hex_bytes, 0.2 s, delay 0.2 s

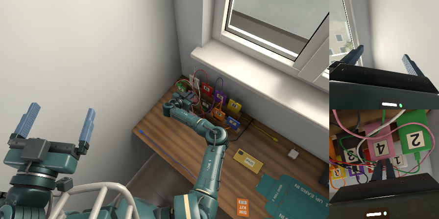R 6 974 542, 58 48 66, -75 0 66, 11. L -273 339 167, 6 11 99, -97 -21 9, 110. Base. Camera 1142, -14 90 42, 99 15 0

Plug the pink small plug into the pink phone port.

8097FE8007F77FB804C2D800800800800800800000800800800
